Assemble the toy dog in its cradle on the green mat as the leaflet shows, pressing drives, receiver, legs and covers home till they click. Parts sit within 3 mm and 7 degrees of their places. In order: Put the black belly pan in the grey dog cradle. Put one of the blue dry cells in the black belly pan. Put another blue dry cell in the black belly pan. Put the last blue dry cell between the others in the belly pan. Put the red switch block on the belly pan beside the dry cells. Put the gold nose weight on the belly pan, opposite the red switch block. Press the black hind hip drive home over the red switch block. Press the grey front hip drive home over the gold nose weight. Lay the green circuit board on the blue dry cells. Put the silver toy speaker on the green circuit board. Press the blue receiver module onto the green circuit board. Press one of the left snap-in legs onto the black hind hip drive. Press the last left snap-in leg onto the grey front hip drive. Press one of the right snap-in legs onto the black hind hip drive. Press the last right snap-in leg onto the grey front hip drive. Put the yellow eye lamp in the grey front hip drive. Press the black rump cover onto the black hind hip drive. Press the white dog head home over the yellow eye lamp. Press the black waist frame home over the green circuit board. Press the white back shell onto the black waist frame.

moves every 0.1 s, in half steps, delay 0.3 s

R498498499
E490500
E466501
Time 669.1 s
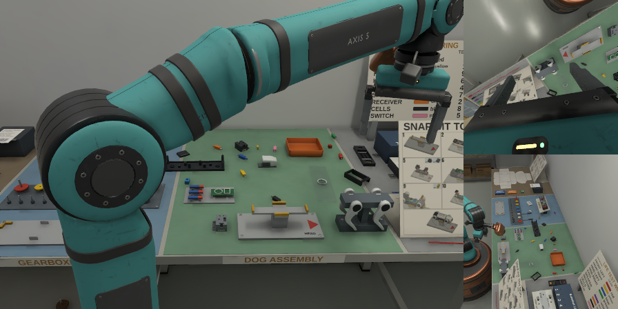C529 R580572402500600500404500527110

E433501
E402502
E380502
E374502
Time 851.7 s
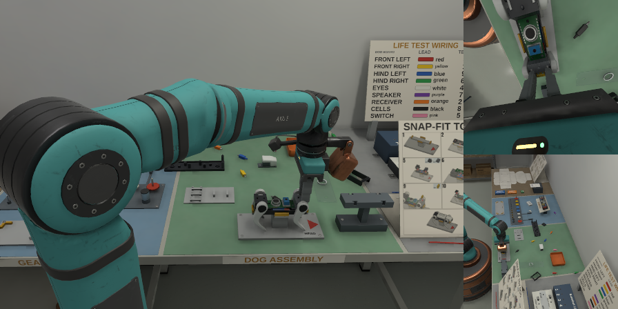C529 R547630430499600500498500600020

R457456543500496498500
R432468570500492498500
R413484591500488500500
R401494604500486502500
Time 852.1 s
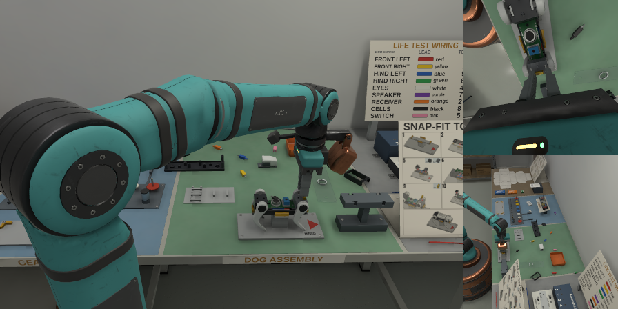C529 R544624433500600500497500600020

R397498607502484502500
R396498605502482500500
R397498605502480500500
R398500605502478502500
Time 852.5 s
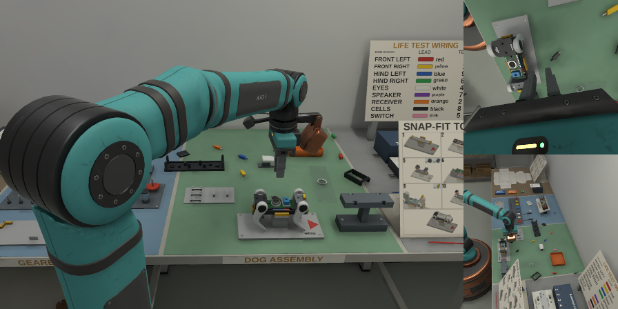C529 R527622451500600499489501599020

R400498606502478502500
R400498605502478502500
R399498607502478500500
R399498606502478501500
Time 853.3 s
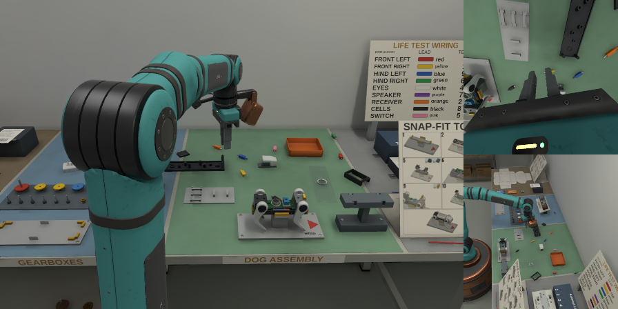C529 R491622489501600500463500593020

R400508605500482500500
R403526603502484501500
R408546598502486501500
R421570586
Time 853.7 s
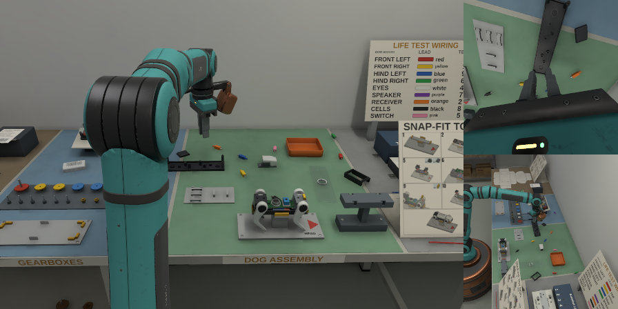C529 R473622509501600499451501587020

R436584568502494501500
R457586544
R476578525
R491560511
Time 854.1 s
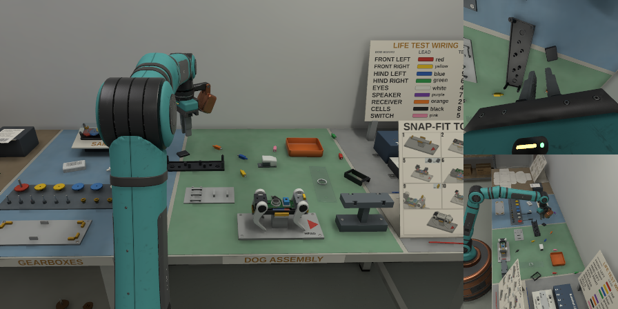C529 R458634525501600499445501584020

R498542503
R500520500
hold
hold
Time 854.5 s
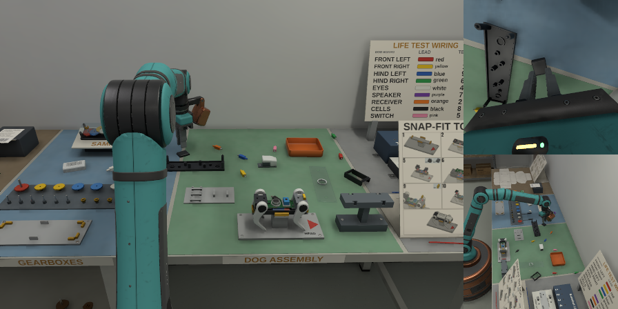C529 R455646529501600500445500583020

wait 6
R502496497
hold
R504496498
hold
hold
hold
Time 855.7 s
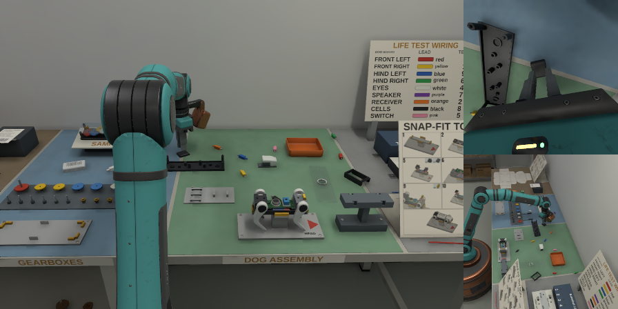C529 R455647528500600500445500583020

R503508495500500500527
R503520495
R503528495
R502526497
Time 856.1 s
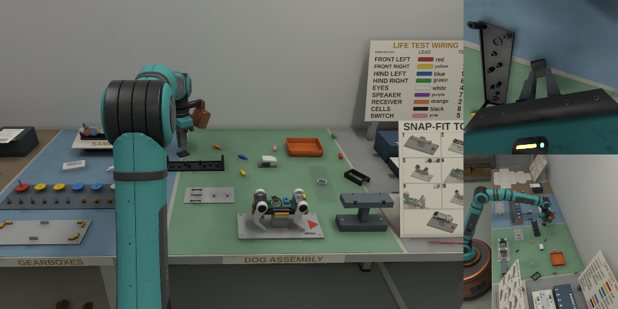C529 R455647528500600500445500583028

R502516497
hold
hold
hold
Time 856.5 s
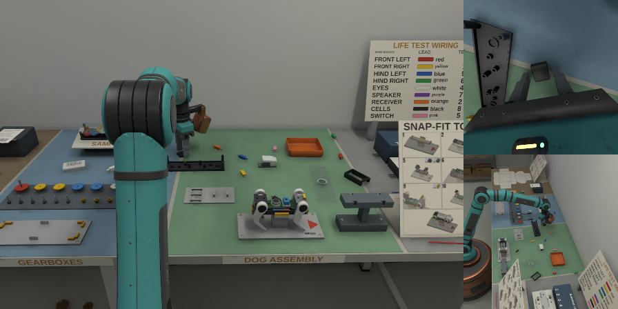C529 R455652528500600500445500583047

hold
hold
hold
R501498498500500500482
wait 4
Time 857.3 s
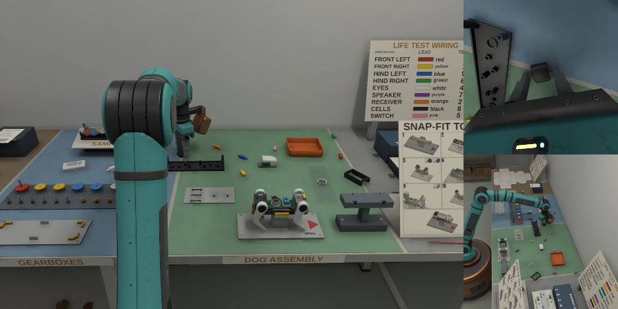C529 R455653528501600500445500583032

R501496498500500500495
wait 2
R501484498
R502466497
R506434492
R509408482
R524388461
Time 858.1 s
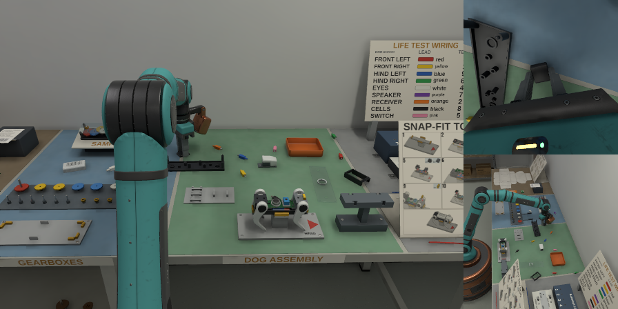C529 R455651528501600500445501583032

R541384434500498500500
R560398410499490502500
R568420394499480502500
R574448386500472500500
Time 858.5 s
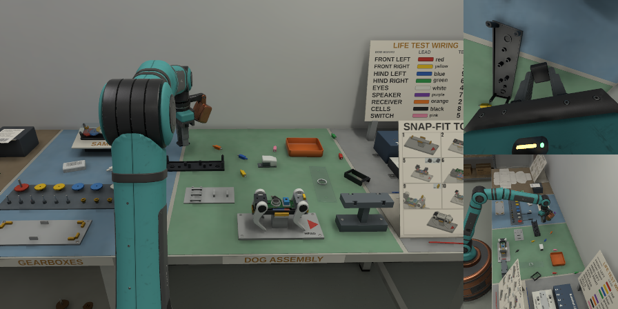C529 R458636524501600500445500583032

R576468382500468500500
R575484381498464499500
R574492383499460499500
R574496384500458497500
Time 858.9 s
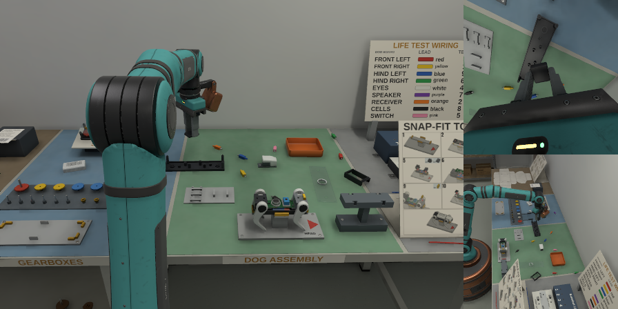C529 R470622505500600500435500576032

R574498384502456499500
R573498384500456500500
R572498385499456498500
R572496386499456498500
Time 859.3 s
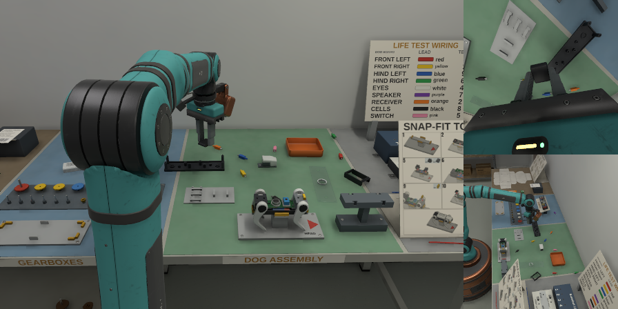C529 R484621484500600500418500557032

R573496385499458498500
R574496385499458498500
R574498384499460498500
R572498385500464498500
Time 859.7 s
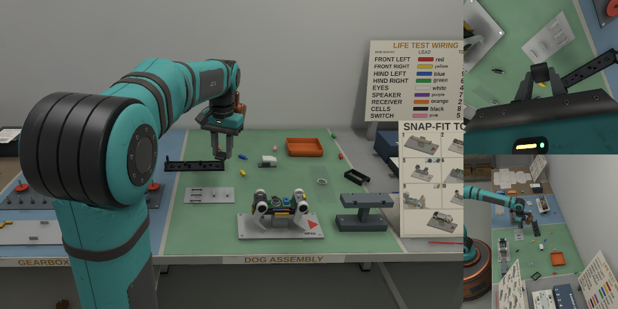C529 R497621464500600501405500532032

R569498390500470500500
R562502403498478498500
R552506421498484498500
R533514447498490498500
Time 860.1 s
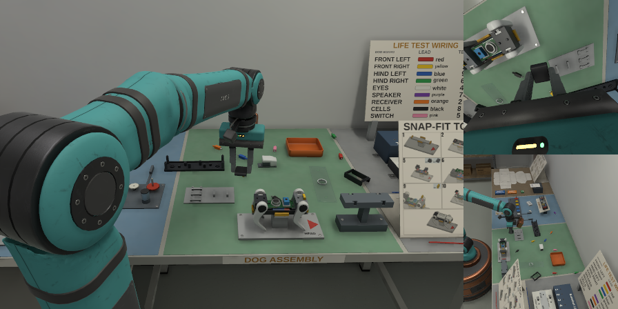C529 R510621443500600501400500508032

R518516470
hold
R502506496
hold
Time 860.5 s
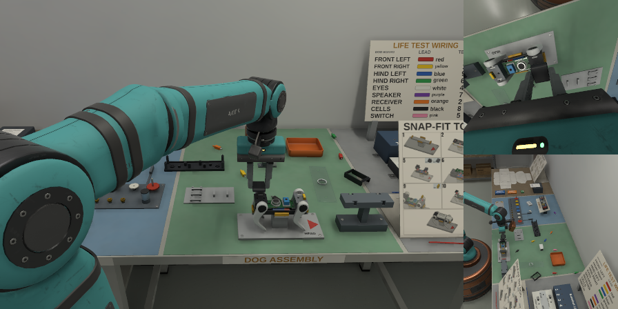C529 R519623430500600501400500498032

hold
hold
hold
hold
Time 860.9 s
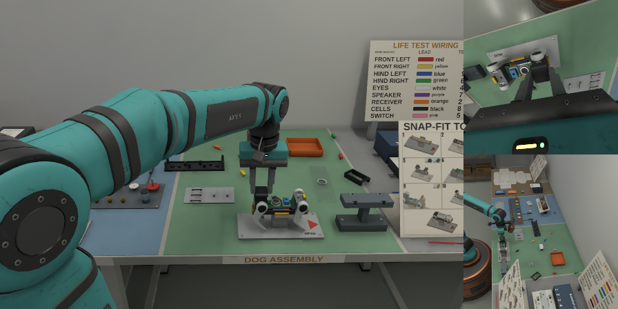C529 R519624429500600500400500498032

hold
hold
R498498498
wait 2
R498504498502498500490
R498510498504498500500
R498514498504498500500
R500514500
R500514498502500500500
R500512498
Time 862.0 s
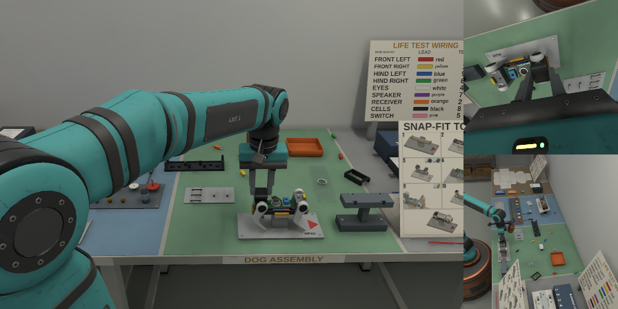C529 R519626429500600502400500497031

R500512498
R500512498
R500514500
R500518500
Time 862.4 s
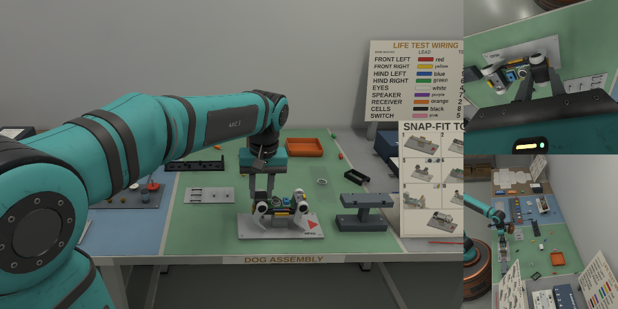C529 R519629429500600503400500497031

hold
hold
R498508498
R498500498
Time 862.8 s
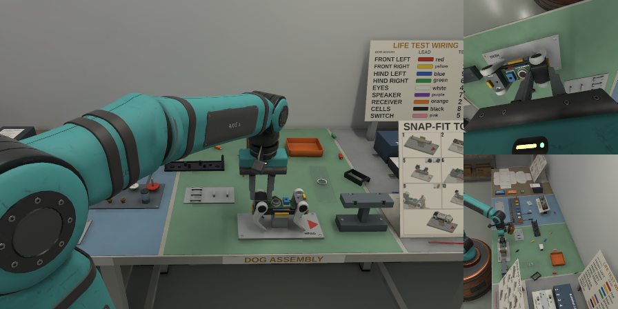C529 R519629429500600502400501497031

R498498498
hold
hold
R498498498500500500510
R498498498500500500508
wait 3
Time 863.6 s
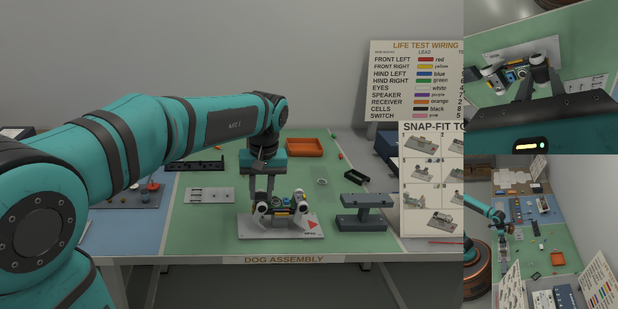C529 R519629429500600502400500497041

hold
R500484500500500500524
R502468506
R507458536
R512460572
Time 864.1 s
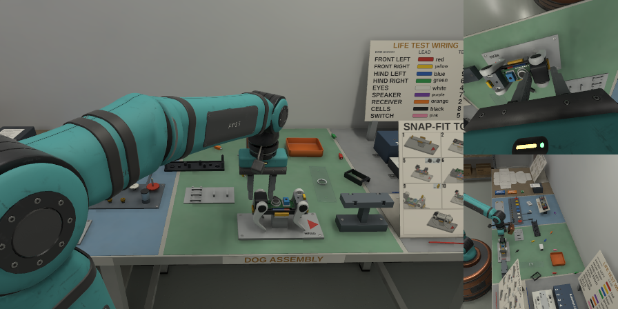C529 R519629429500600502400500497054

R519474613
R522488639
R524496651498500500500
R524498655
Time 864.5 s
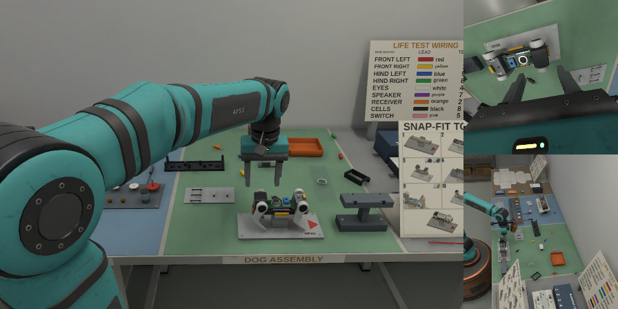C529 R521622440500600502400500497063

R526498657
R525500657500498500500
R526504657
R525510653
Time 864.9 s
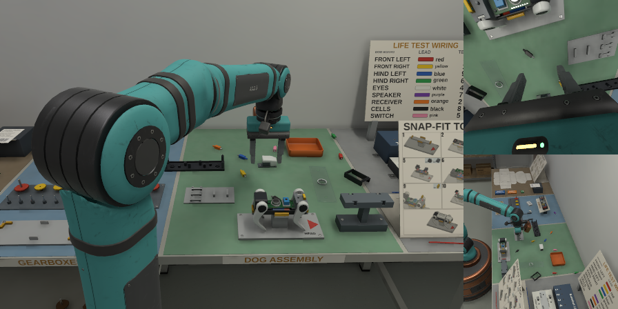C529 R526621468500600501400500497063

R523532641500500500500
R519554623
R513572589
R508576556
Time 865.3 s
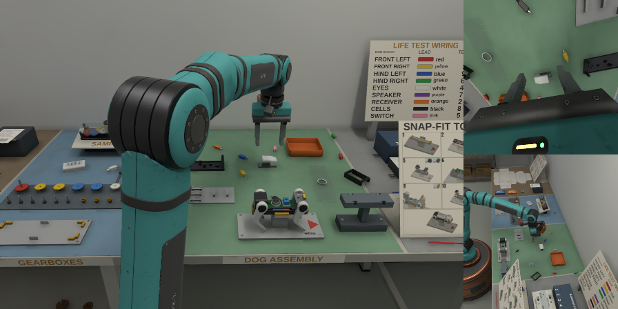C529 R531624496500600500400500496063

R503562524
R502544508
R500522500
hold
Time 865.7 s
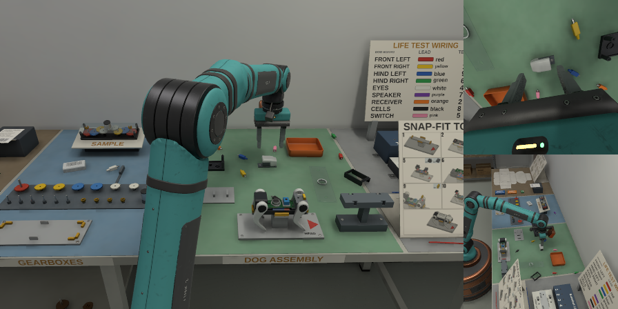C529 R533638509500600500400500496063

hold
hold
hold
hold
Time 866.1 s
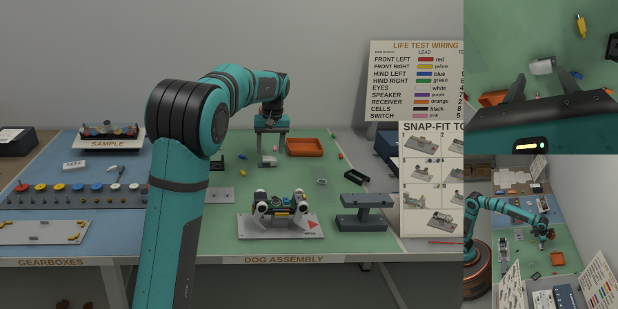C529 R533640509500600500400500496063

hold
R500506498500502500500
R500514498
R500524498
R498530498
R498526498
R498520498
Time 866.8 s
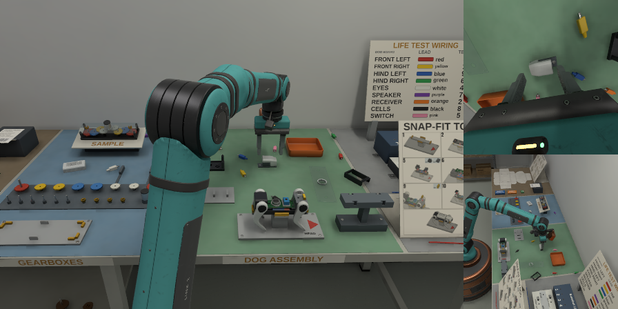C529 R533643509500600500400500497063

hold
hold
hold
hold
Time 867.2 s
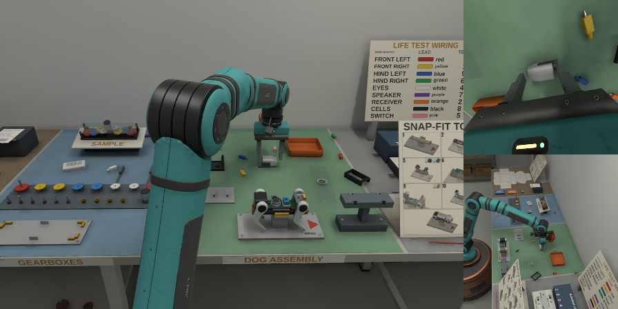C529 R533647509500600500400500497063

hold
hold
hold
R500498498500502500482
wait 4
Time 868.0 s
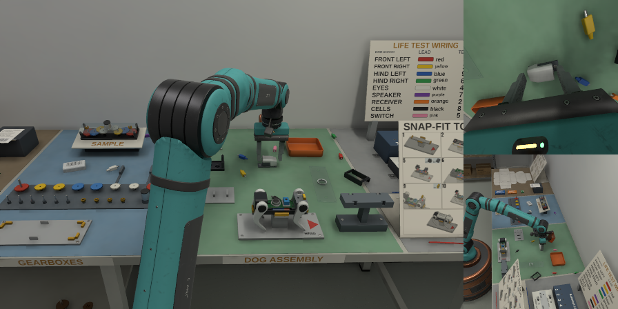C529 R533647509500600500400500498049

R498496500500500500495
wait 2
R500498498
hold
R500492498
R498478498
R498454496
R500428492
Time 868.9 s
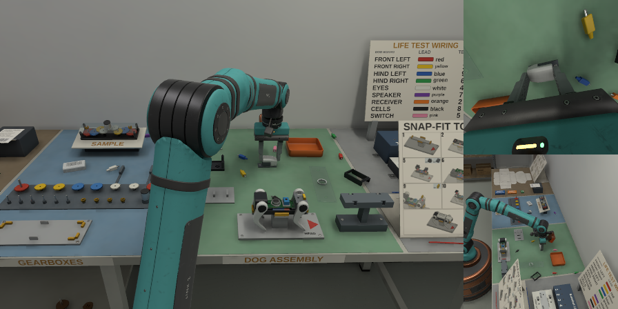C529 R533647509500600500400500498049

R505404474
R509392446
R514394416
R518408390
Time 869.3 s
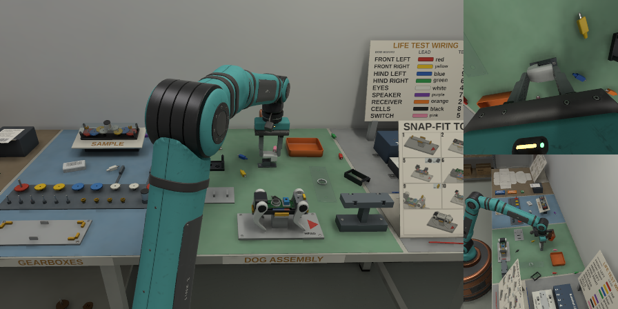C529 R533638509500600500400500498049

R523432374
R525456362
R527476357
R527490353
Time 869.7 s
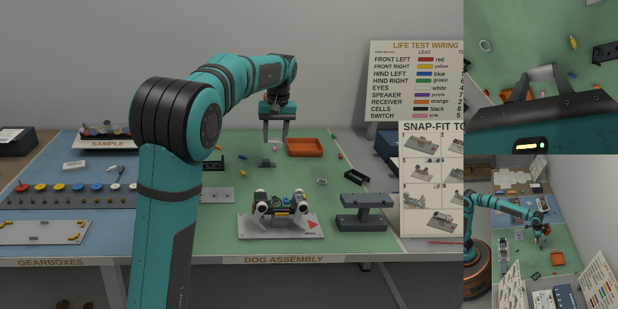C529 R536621493500600501400500498049

R527496353
R527498353
R525498356
R525498364
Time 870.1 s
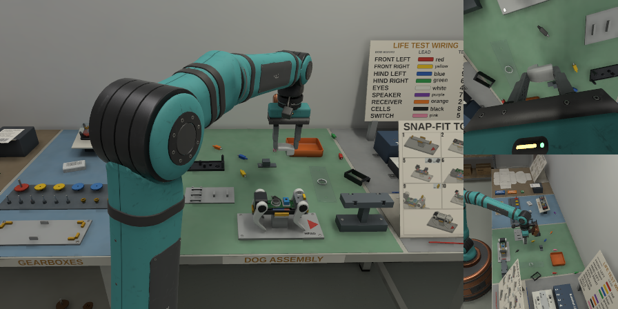C529 R541617467500600501400500498049

R520502380
R518508400
R511516428
R507520458
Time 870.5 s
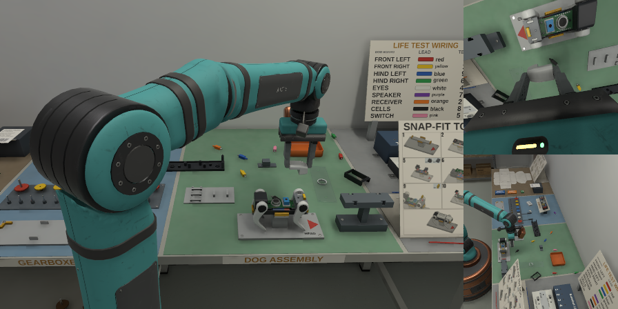C529 R545617442500600501400500498049

R502518480
R500510492
hold
hold
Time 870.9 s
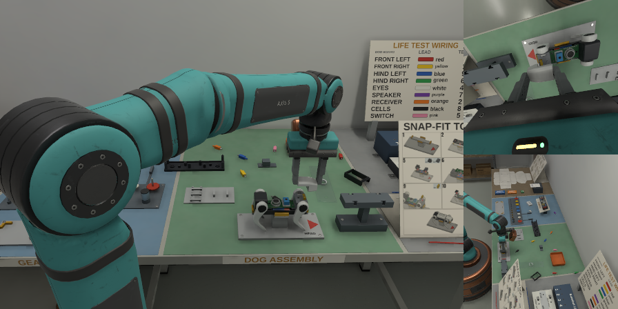C529 R548620430500600500400500498049

hold
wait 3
R498504498502500498490
R498510498
R498516498
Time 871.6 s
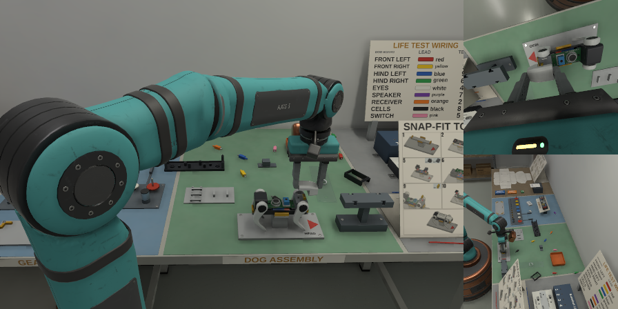C529 R548621430500600500400500498049

R498520498
R498520498
R498518498
R498514500
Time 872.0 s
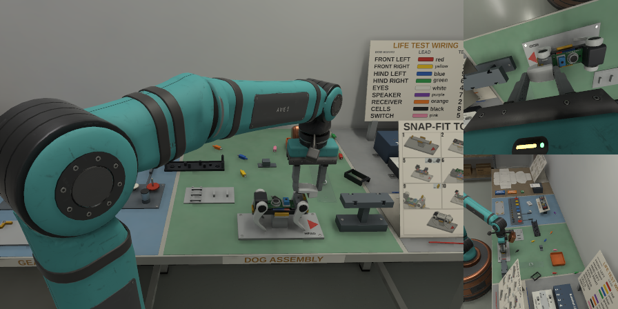C529 R548624430501600501400501498049

R498514500
R498514500
R500514498
R500514498
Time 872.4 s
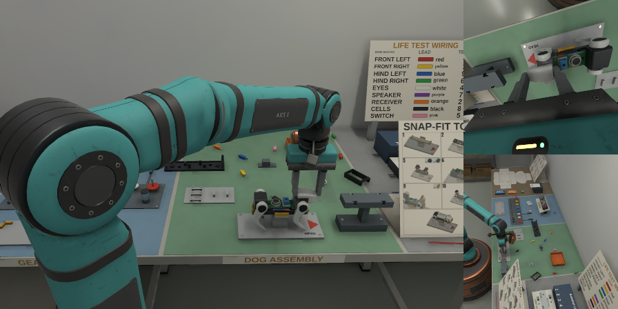C529 R548627430501600501400501498049

R500516498
R498518498
R498524500
hold
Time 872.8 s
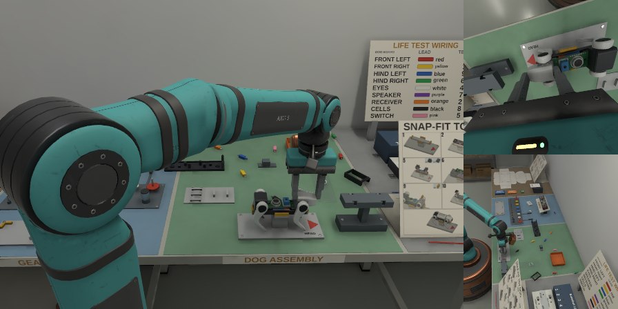C529 R548629430500600501400500498049

R500520500
R500510498
R500500498
R498498498
hold
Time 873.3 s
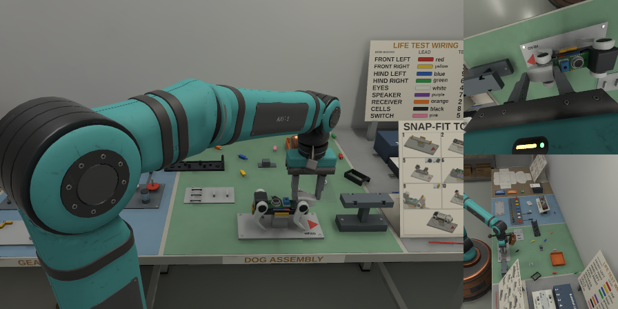C529 R548630430501600501400501498049

hold
R498498498500500500510
R498498498500500500508
hold
hold
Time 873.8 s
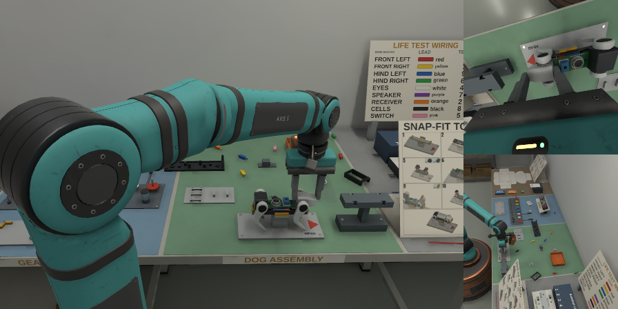C529 R548629430501600501400501498049

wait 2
R500484500
R500464500
R506432506
R518408518500498500500
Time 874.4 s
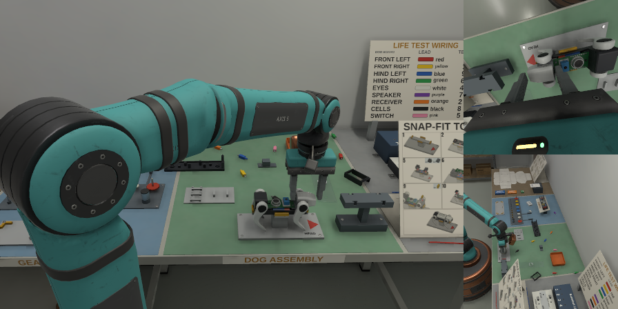C529 R548629430501600501400501498057

R541396543500496500500
R562402568500490500500
R581424589500482500500
R591448599500472502500
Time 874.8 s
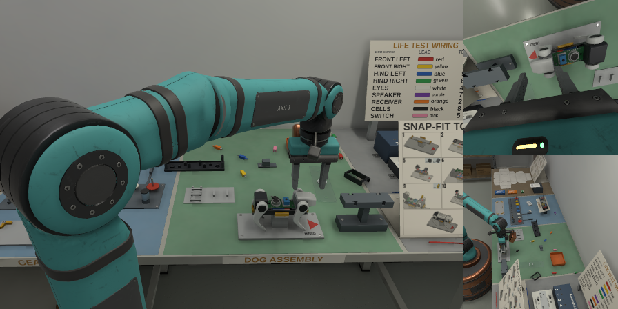C529 R550617432501600501400501497057

R596472602500466502500
R596488603500460500500
R595500601500458498500
R595510600500458500500
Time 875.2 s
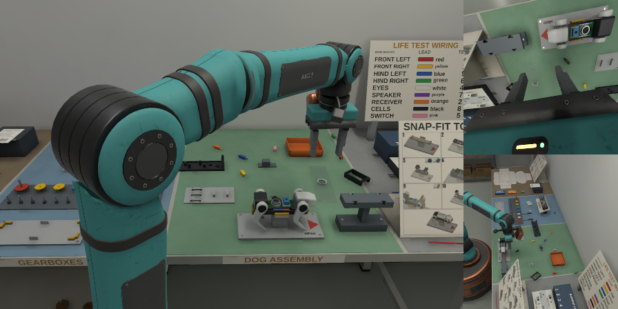C529 R565604448500600501401500485057

R594528600500460500500
R592548599500464500500
R583574590499470497500
R574596581501476498500
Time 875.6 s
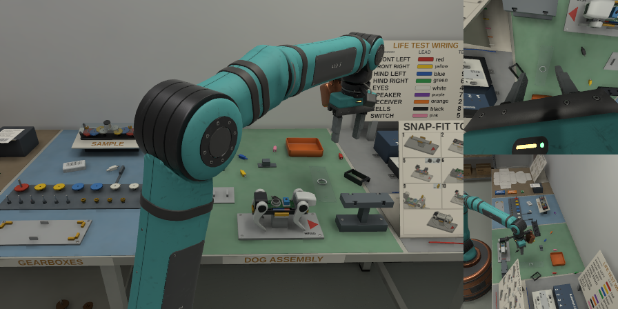C529 R582604466500600500408500460057

R560614564501486498500
R545622548
R527612531
R515596517
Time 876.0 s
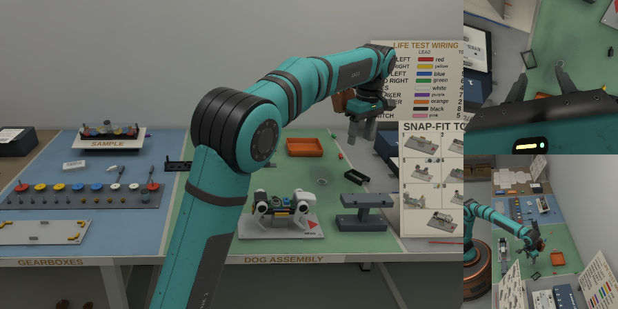C529 R597619483500600500417500444057

R505568506
R500546500
R498522499
hold
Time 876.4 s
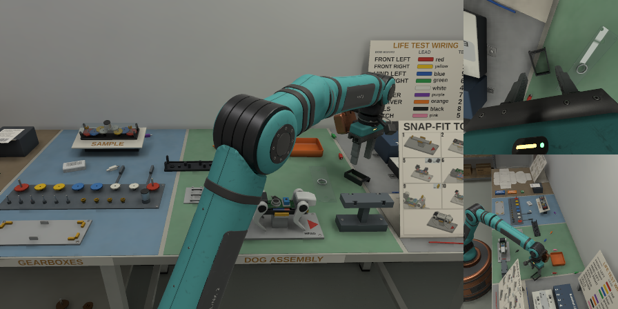C529 R603639488500600500418500443057

hold
hold
hold
hold
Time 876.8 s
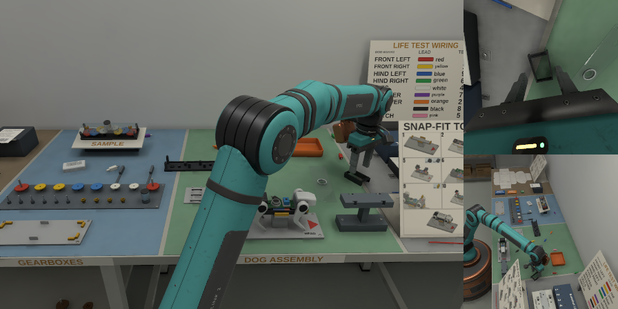C529 R603643488500600500418500443057

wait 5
R497504498
R497516498
R497530498
R496538499
R497534498
R497524498
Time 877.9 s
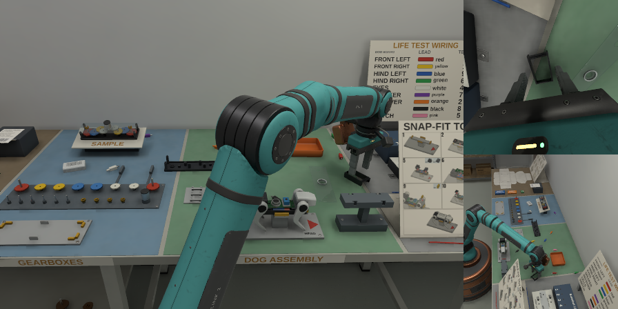C529 R603646488500600500418500443057

R498510499
R498502499
hold
hold
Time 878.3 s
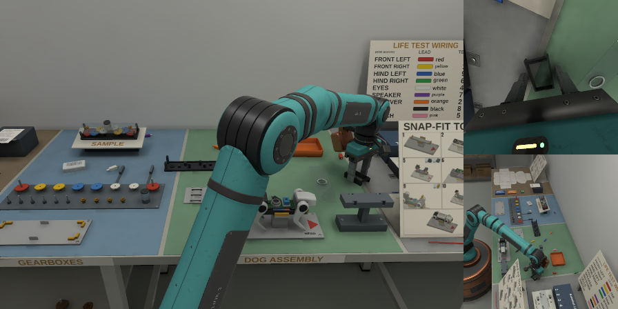C529 R602652488500600500418500443057

hold
hold
hold
R498496499500500500482
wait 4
